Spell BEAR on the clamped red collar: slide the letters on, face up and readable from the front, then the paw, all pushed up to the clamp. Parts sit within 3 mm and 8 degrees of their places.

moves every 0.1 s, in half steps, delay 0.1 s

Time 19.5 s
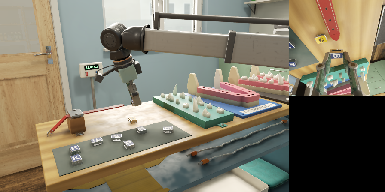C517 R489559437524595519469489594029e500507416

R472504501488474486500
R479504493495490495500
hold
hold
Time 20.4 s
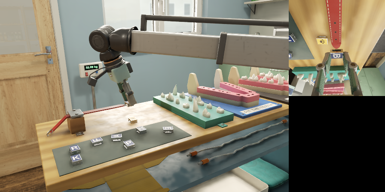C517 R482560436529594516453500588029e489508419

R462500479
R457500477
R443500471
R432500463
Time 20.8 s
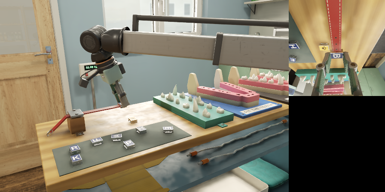C517 R477560433529594516453500588029e484508417

R423500458
R419500456
R419500458
R423500458
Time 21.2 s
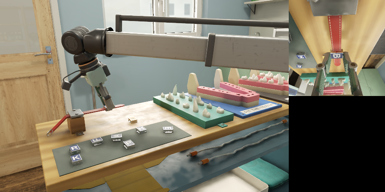C517 R462560425530594516453500588029e468508410

R434500464
R449500472
R464498481
R475498487
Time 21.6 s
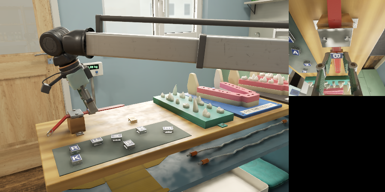C517 R452560420530594516453500588029e460508406

R485500492
hold
hold
R498500500500500500515
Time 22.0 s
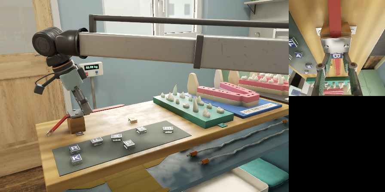C517 R449560418530594516453500588029e457508404

hold
hold
hold
hold
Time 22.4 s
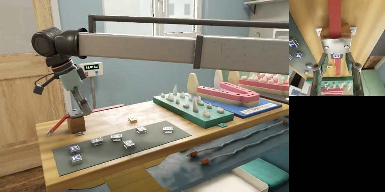C517 R449560418530594516453500588044e456508404

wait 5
R502500500
hold
hold
hold
R510476501502504502500
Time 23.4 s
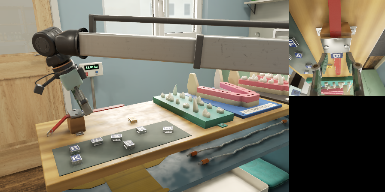C517 R449560418530594516453500588044e457508404

R522456499505512505500
R554454488517538512500
R579472478528564520500
R601488468535582526500
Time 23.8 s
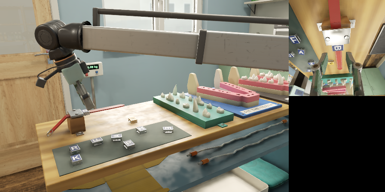C517 R453554418528595517460496592044e461503403

R609494463536590533500
R612500461534594536500
R612504461532596538500
R612506461529596540500
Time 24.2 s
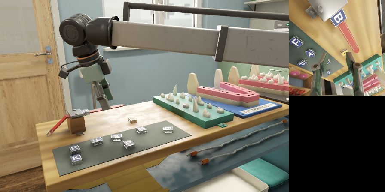C517 R473553411520595524520472594044e489502392

R611506463525596541500
R611508463521596545500
R612510461516596546500
R610512461514596546500
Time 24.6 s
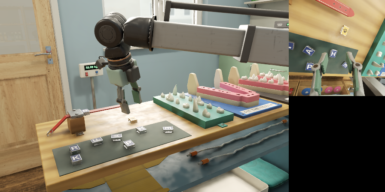C517 R490554406513595529567470568044e507503385

R605514463511592546500
R592518471507580539500
R575522479504566533500
R548528490501544522500
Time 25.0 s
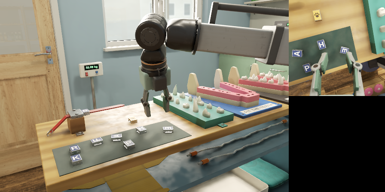C517 R508556399503595532597490520044e531506378

R526530499501524512500
R510522503
R504512502
hold
